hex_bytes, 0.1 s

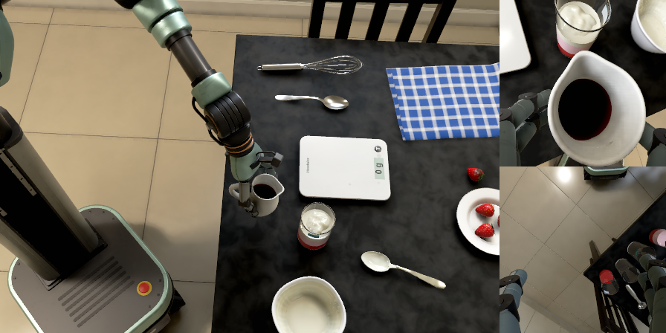R -253 779 -169, 0 100 0, 74 0 67, 126, tips 0 -75 146, 12 74 147, -12 74 147. L 30 1068 486, 29 90 -32, -39 -19 -90, 65, tips 0 42 146, 12 -40 147, -12 -40 147. Camera 1182, 0 89 46, 100 0 0

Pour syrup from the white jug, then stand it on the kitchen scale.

7F980080480080080000080080080080080080080080080087686D7F881C76D6EC998800800800800800800800800800
